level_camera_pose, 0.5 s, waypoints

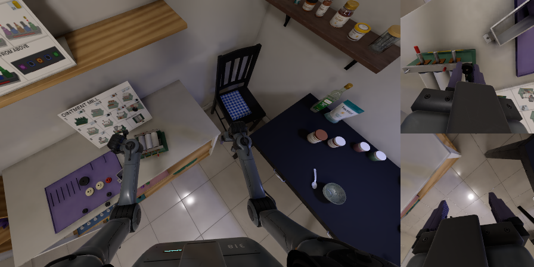R 189 823 265, 0 100 0, 100 0 6, 94. L -389 811 187, 0 100 0, -100 0 -5, 25. Base. Camera 920, 0 93 36, 100 0 0
R547706316500600500600500506094 L403703297500600500400500495025 B500500500

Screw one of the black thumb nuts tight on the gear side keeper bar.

L403703297500600500448500586017
